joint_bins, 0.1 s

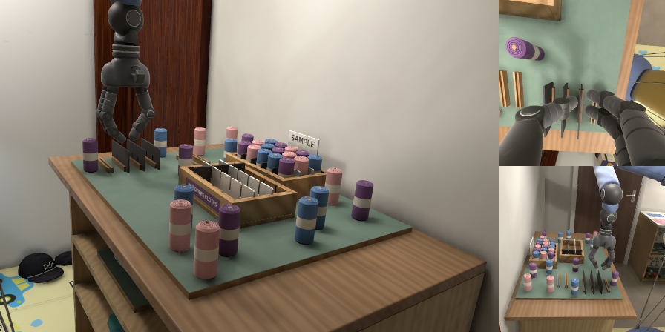R joints 103 4 -111 124 -67 0 8, 486 117 111, 0 -1 -100, -94 -33 0, 13, tips 0 -19 176, 15 17 178, -15 17 178. Torso joints 717. Base. Camera 479 -918 339, 29 92 -28, 96 -28 8

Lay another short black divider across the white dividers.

126 128 127 127 129 126 127 22 128 128 128 128 128 128 128 128 128 128 128 128 128
